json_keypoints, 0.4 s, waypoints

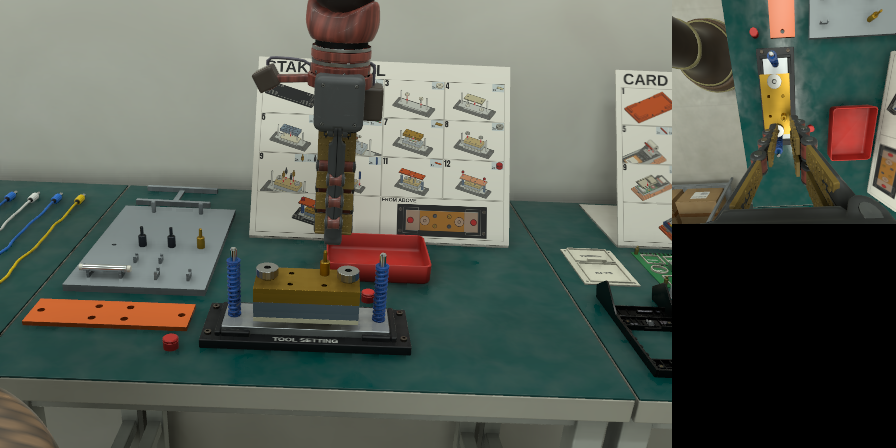R 602 -165 942, 0 0 -100, 98 22 1, 19. Camera -103 -322 1246, 90 20 -39, 23 -97 4
{"arm": {"points": [601.2, -166.0, 1062.5, 582.7, -169.7, 942.4, 620.7, -161.2, 942.6]}}

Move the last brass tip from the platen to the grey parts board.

{"arm": {"points": [600.7, -164.1, 1034.0, 582.2, -168.0, 913.9, 620.1, -159.2, 914.1]}}
